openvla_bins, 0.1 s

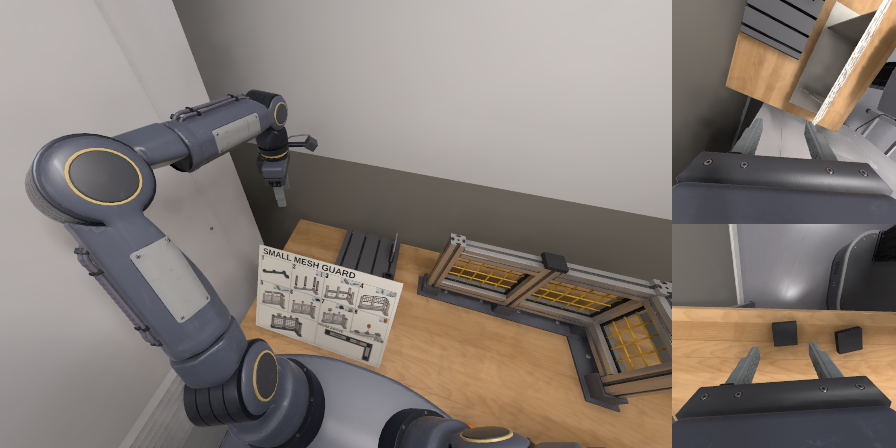R 595 554 514, 0 66 75, -98 -15 13, 70. L -143 -83 656, 0 66 75, 2 75 -66, 60. Base. Camera 839, 0 -66 -75

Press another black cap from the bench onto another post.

128 132 132 128 128 128 162 128 128 128 128 128 128 139 128 128 128
